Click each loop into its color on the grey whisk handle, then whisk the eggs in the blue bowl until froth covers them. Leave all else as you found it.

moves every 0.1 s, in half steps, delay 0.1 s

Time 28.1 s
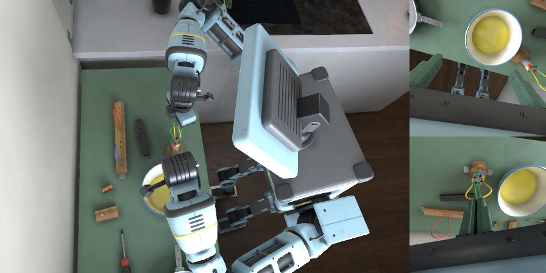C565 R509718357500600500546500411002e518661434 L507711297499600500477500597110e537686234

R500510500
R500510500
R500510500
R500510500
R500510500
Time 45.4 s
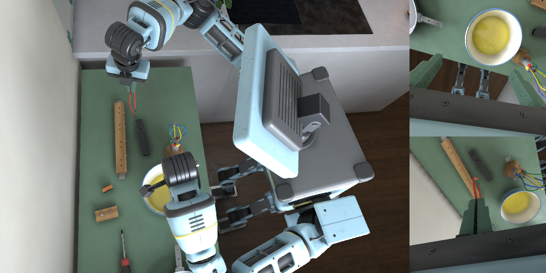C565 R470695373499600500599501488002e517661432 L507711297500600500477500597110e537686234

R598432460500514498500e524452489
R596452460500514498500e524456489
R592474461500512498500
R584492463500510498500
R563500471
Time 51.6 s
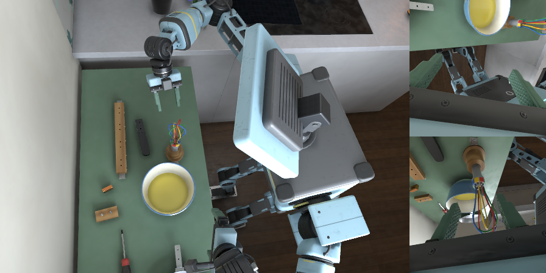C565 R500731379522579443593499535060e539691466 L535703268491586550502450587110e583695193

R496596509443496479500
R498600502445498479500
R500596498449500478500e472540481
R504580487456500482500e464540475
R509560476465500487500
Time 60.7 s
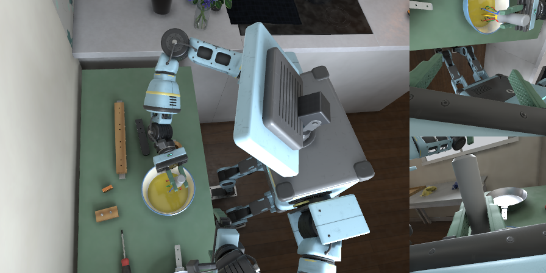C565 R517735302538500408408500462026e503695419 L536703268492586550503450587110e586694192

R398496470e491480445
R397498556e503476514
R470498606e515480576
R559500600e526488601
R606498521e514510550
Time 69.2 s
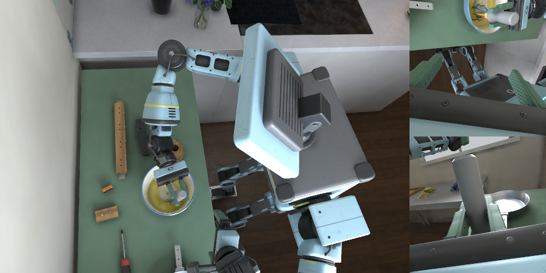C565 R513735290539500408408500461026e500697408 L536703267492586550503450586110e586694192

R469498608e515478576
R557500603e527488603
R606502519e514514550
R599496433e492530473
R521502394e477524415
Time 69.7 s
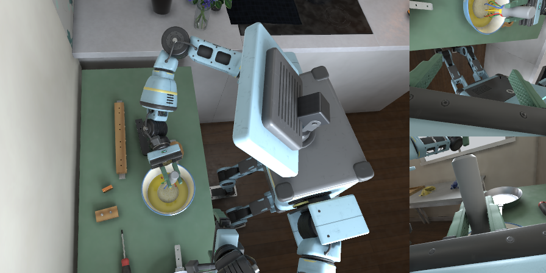C565 R512735306538500407407500462026e504694422 L536703268492586550504450587110e586694192

R434502405e478500402
R393498487e491478457
R408498572e506474529
R488498611e519480586
R574500591e526494597
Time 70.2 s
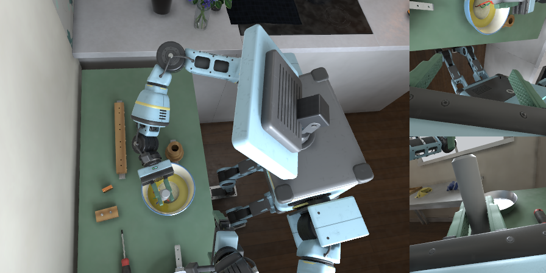C565 R501735297539500408408501461026e501694410 L535703267492586550503450586110e586694192

R609500503e509518537
R588500419e487534458
R504500391e475518409
R420502416e481496408
R394500503e494478471
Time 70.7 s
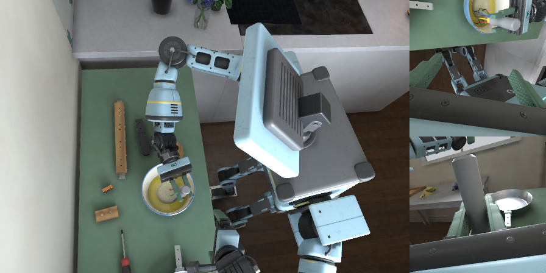C565 R516735294539500408408500461026e501697412 L536703267492586550503450586110e586694192

R419496586e509472545
R506502611e521484592
R589496576e524496589
R609500486e504520522
R573500406e482534442
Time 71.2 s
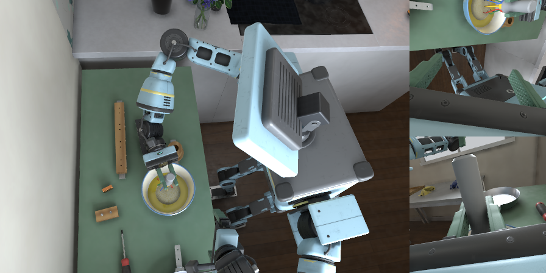C565 R509735308538500408408500462026e504693421 L535703268492586550503450587110e586694192

R486500391e477516405
R406500429e485492415
R394498521e499474484
R434498597e512474559
R523500605e521486596
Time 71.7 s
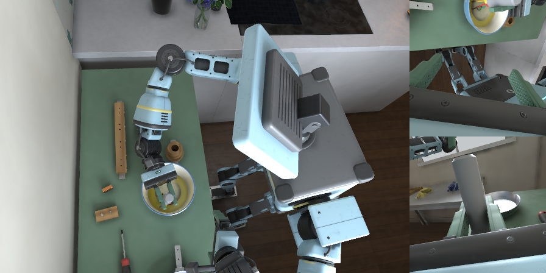C565 R504735292539500408408500461026e500694407 L535703267492586550503450586110e586694192

R600500559e520504580
R604498469e501524506
R557500397e479532429
R469500396e478508402
R397502445e487488425
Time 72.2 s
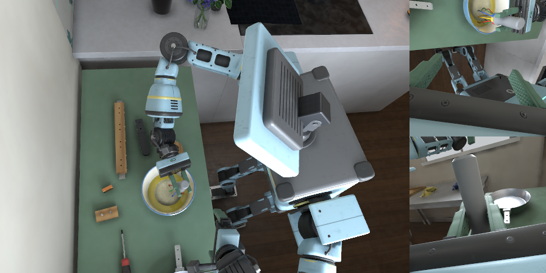C565 R518734297539500408408500461026e502696415 L536703268492586550503450587110e586694192

R397496537e500474500
R452502608e512480571
R539500602e521488596
R609496543e520506567
R600498451e498526490
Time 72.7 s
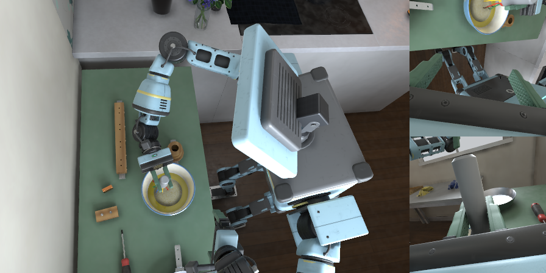C565 R505735306538500408408500462026e503692418 L535703268492586550503450587110e585695192

R541500390e477530419
R454502403e479506404
R389500463e489484437
R405496554e503472514
R470502614e517478582
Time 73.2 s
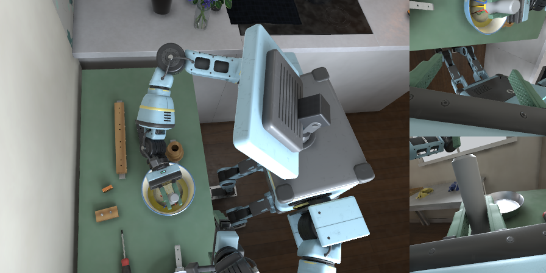C565 R510735290539500408408501461026e500694406 L535703267492586550503450586110e586694192

R555498591e523492593
R612496528e515510556
R580500449e492524481
R514502405e479522425
R489498425e485508434
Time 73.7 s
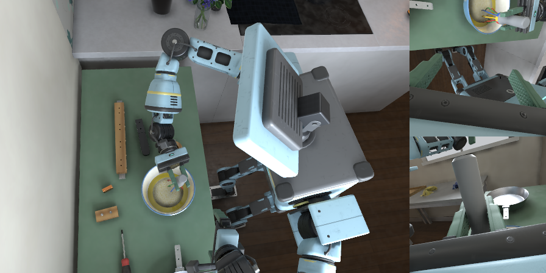C565 R516735303538500408408501462026e503695419 L536703268492586550503450587110e585695192

Re495502475
R498500500
hold
R489498498
R445500489
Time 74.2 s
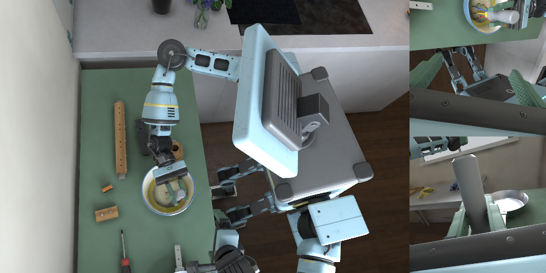C565 R515735293539500408408500461026e501696411 L536703268492586550503450587110e585695192

R407500494
R433500552e506478521
R493500607e521488592
R572498581e524512599
R618502509e513534546
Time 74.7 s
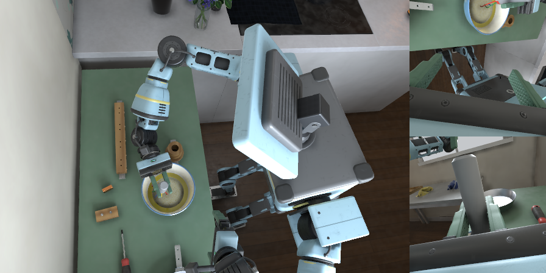C565 R502735303538500408408500462026e502692416 L535703267492586550503450586110e586694192

R579498425e489534464
R505500383e474522401
R425504423e481496414
R384496501e496474468
R427498582e509474545
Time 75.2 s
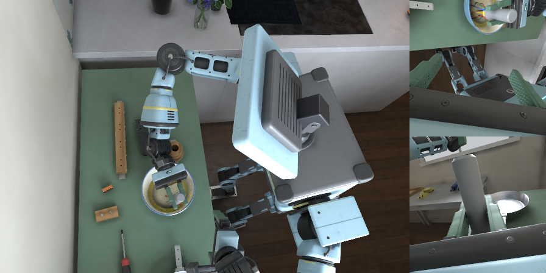C565 R511735290539500408408501461026e500698408 L535703267492586550503450586110e585695192

R508500619e522482598
R581500569e523500583
R616496489e509524523
R568498413e485528446
R487504384e473518397
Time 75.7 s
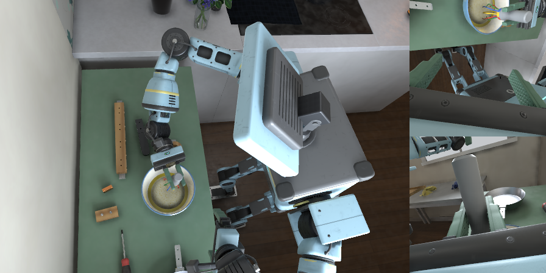C565 R515734305538500408408500462026e504696422 L536703268492586550503450587110e586694192

R412500436500500500500e482490422
R384498519e496476482
R439496594e512472559
R526500617e525482603
R593500555e521506573
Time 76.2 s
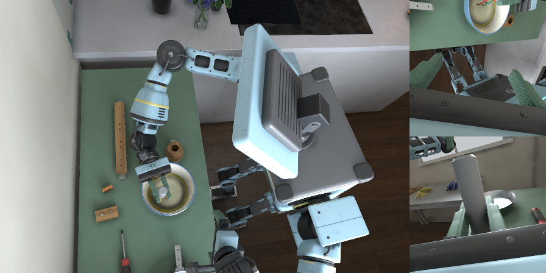C565 R500735295539500408408500461026e501694413 L535703267492586550503450586110e586694192

R614498469e502526508
R552500404e480528433
R467502388e475512395
R405496452e487484433
R391498536e500474498
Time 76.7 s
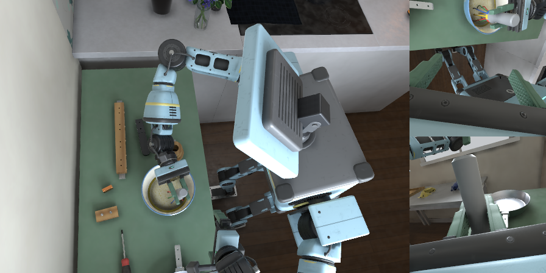C565 R516735294539500408408501461026e501698410 L536703267492586550503450586110e586694192

R453500601e514476569
R541498610e527486603
R600498539e519510564
R609498452e496530489
R538502396e478526423
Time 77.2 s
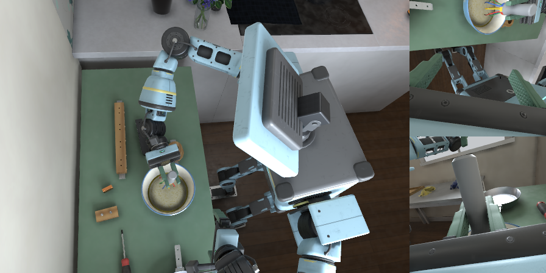C565 R511735307538500407407500462026e504695422 L536703268492586550503450587110e586694192

R450502394e477506396
R398496470e489480445
R397500557e501476516
R468498606e516478580
R557498601e526488601
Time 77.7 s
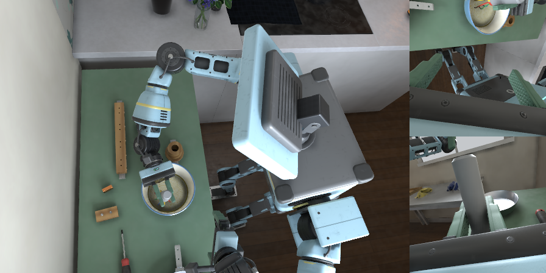C565 R502735295539500408408501461026e500695410 L535704267492586550503450586110e585695192

R606498519e514512548
R599498435e492532473
R521500392e477522415
R434502403e478500400
R393500485e491480457
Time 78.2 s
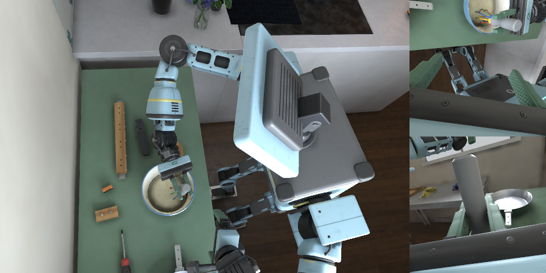C565 R517735295539500408408501461026e501698414 L536703267492586550503450586110e586694192

R408496572e506474531
R490498610e519480586
R573500589e525494595
R607500503e509516535
R588500419e487534456
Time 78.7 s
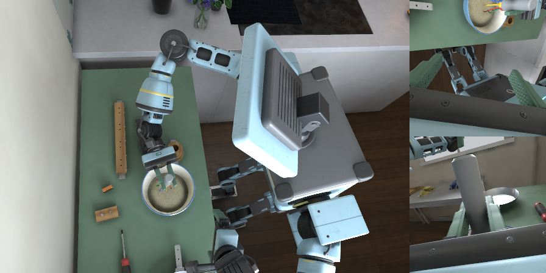C565 R508735307538500407407501462026e504694421 L535703268492586550503450587110e585695192

R504500389e477518407
R420500416e481496406
R393498503e494478471
R419500586e507476544
R506498609e521482592
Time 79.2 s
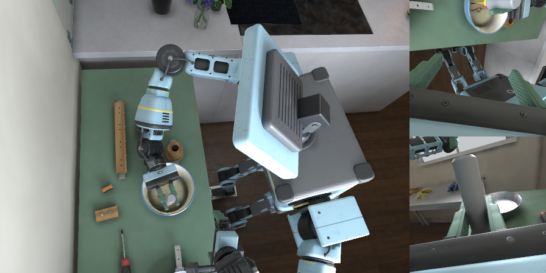C565 R505735292539500408408501461026e500696407 L535704267492586550503450586110e586695192

R587500576e524498589
R592498492e506514521
R557500421e486526450
R524498426
R507502472
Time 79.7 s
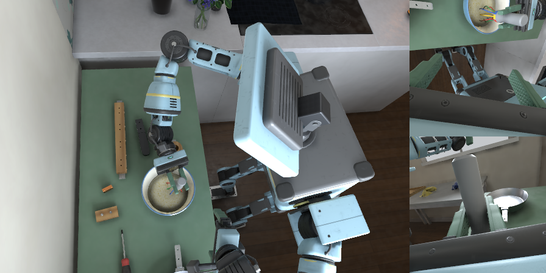C565 R516735300539500408408500461026e502696417 L536703268492586550503450587110e586694192

hold
hold
hold
hold
R499500496
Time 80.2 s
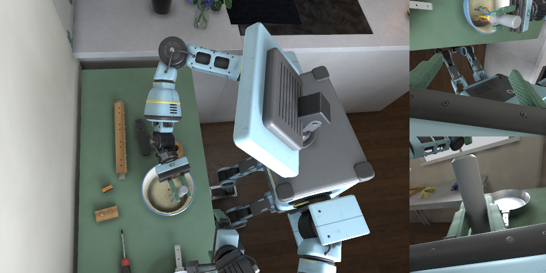C565 R517735296538500408408501462026e502697414 L536703268492586550503450586110e586694192

R498500498
hold
hold
hold
R496480501
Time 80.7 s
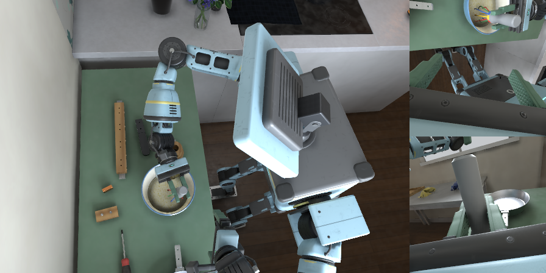C565 R516735296538500408408501462026e502697414 L536703268492586550503450586110e586694192

R491456504
R485438505
R483432506
R483428506
R483430507e509444506
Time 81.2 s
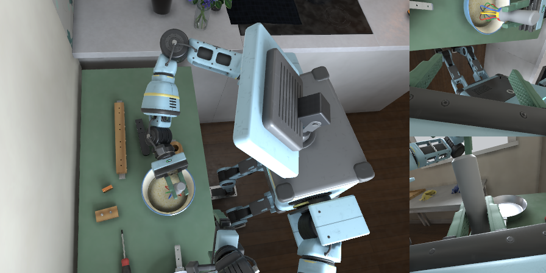C565 R514725297538500408408501462026e502689416 L536703268492586550503450586110e586694192

R486438513498500502500
R487448519496500509500
R491468524490498522500
R495488527487498535500
R499502535483498548500
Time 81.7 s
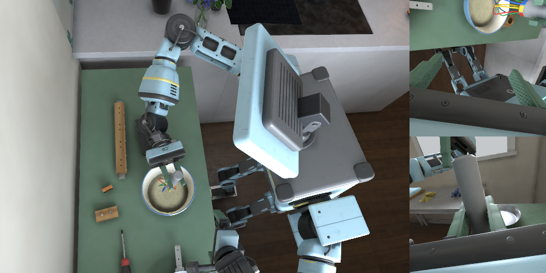C565 R510708301539500408408492461026e506678421 L536703267492586550503450586110e586694192

R503508544479498557500
R503512556475496566500e519518551
R502516563474496573500e523518554
R502516563473496577500e528520560
R502518563471496579500e533522561
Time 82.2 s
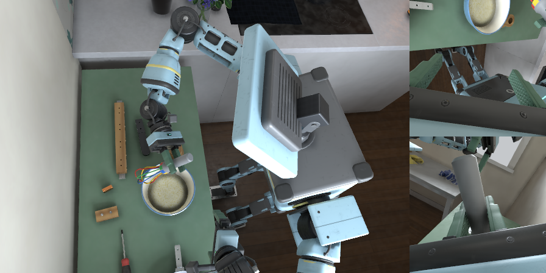C565 R510711314540504408430437467026e510682434 L535703267492586550503450586110e585695192

R502524561472496581500
R503530556470496582500
R502538553469494580500
R500544551470492582500
R502554551468490586500e527538533
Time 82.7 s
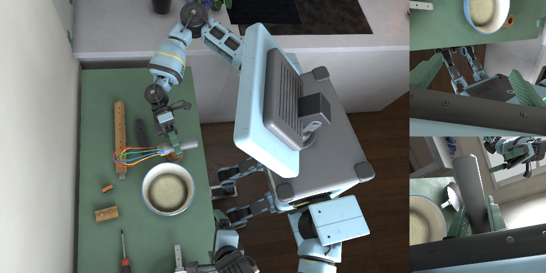C565 R511718330539508408496401489026e519692448 L536703268492586550503450586110e586694192

R502568549467488590500e526540529
R500578543468488592500e523544522
R499578537467488590500e519542514
R500578531472488581500e516540511
R501570526474490573500e516538509
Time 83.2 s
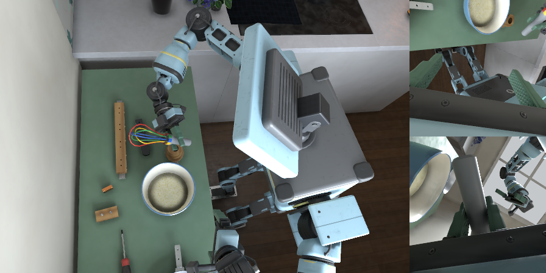C565 R511736342539513409570432520026e526703455 L536703268492586550503450586110e586694192

R500560522478492562500e514530507
R500552520481492555500e511524506
R499540516484494544500e509518502
R500532512487496535500e507514503
R500522508491496524500
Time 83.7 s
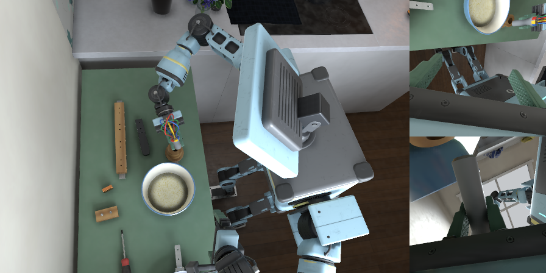C565 R511752348538516409592484536026e529711457 L536703268492586550503450586110e586694192

R501516504495498515500
R498506502498500509500
R500504502499500504500
hold
R500500500
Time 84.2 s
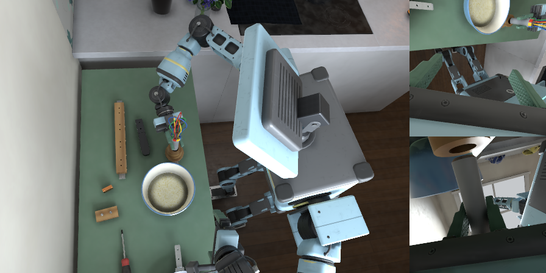C565 R511756350537517409593499537026e530713457 L536703267492586550503450586110e585695192

hold
hold
hold
hold
R500498502
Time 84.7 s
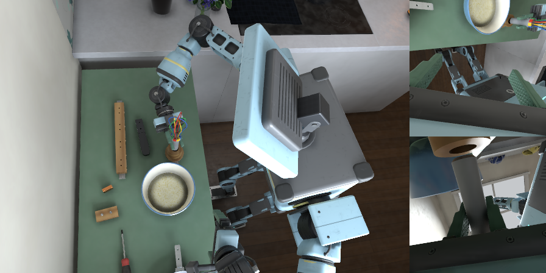C565 R511756350537517409593499537026e530713457 L536703268492586550503450586110e585695192

hold
hold
hold
R502502500
R502506500
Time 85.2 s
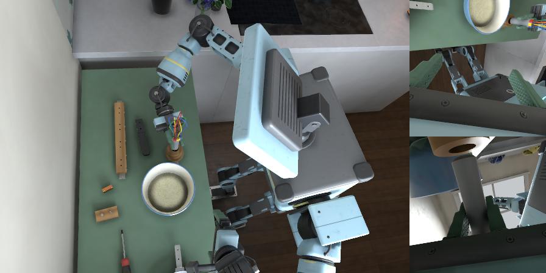C565 R511756350537517409593499537026e530713458 L536703268492586550503450586110e585695192

R502508500
R500508500
R500508500
R500510502
R500510502
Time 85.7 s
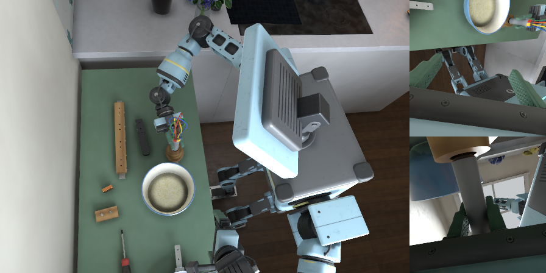C565 R511758350537517409593499538026e530713457 L535703268492586550503450586110e585695192

R500508500
R500506498
hold
R500500500
hold
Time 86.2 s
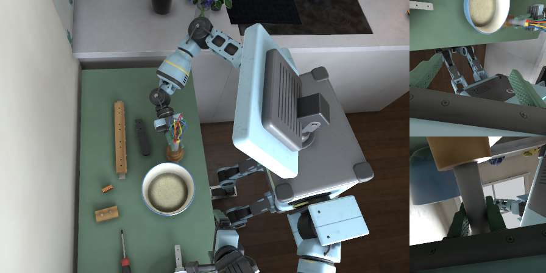C565 R511760350537517409593499537026e530714457 L535703267492586550503450586110e585695192

hold
R500514500
R500530500
R500538500
R500540500
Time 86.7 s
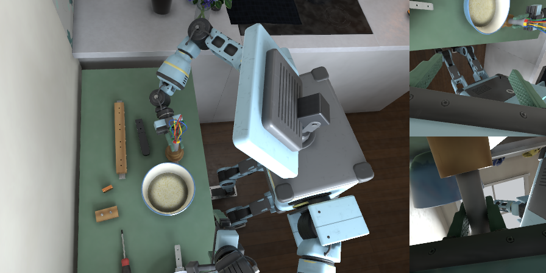C565 R511763350537517409593499538026e530716456 L536703267492586550503450586110e585695192

R500534500
R500524500
R500512500
R500504500
hold
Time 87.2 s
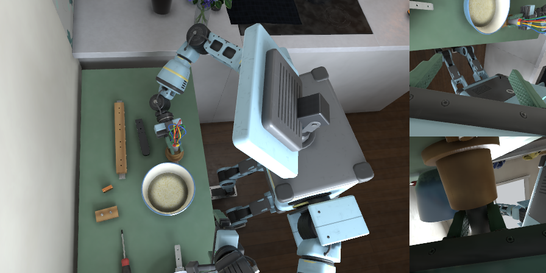C565 R511770350537517409593499537026e529720454 L535703268492586550503450586110e585695192

hold
R500502500500500500528
hold
hold
hold
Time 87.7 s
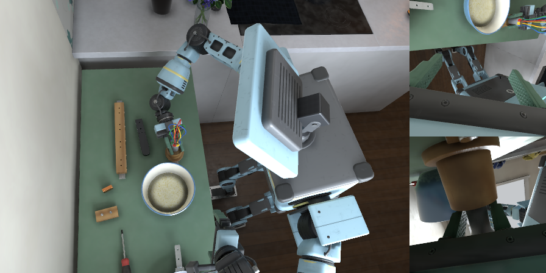C565 R511770350537517409593499537042e529720454 L536703268492586550503450586110e585695192

hold
hold
R496496509
R491492524
R482486542
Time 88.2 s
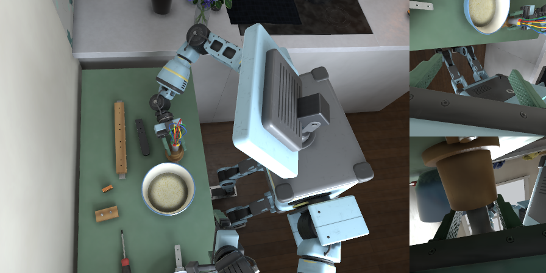C565 R511770351537517409593499538054e529720454 L536703267492586550503450586110e585695192

R475480558e514474520
R472478565e515472522
R474478562e516478519
R480484551
R485486536
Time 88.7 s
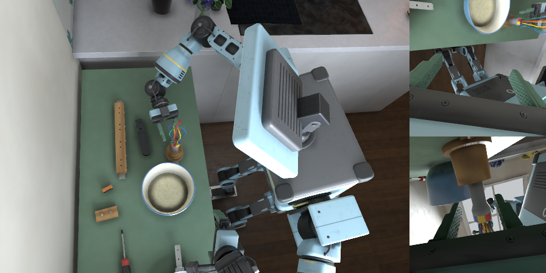C565 R505765365537517409593499537054e533714460 L535704267492586550503450586110e585695192

R494494520
hold
hold
hold
hold
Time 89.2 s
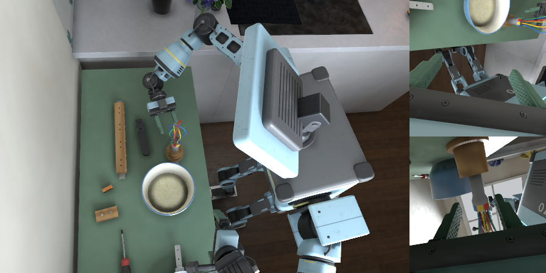C565 R503763371537517409593499537054e535713461 L536703267492586550503450586110e586694192

hold
hold
hold
hold
hold
